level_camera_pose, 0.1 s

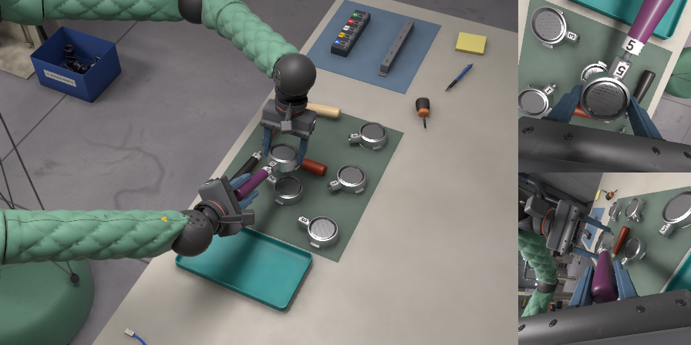R -61 1127 909, 50 34 80, 37 75 -55, 29. L 16 1166 1033, -12 98 -18, -93 -4 37, 69. Camera 1291, -3 77 64, 100 3 0
R485782477550534580537575445029 L504792508488598482407496537069

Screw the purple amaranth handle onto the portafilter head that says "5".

R485782477550533580500592461019 L504791508488598482407496537059
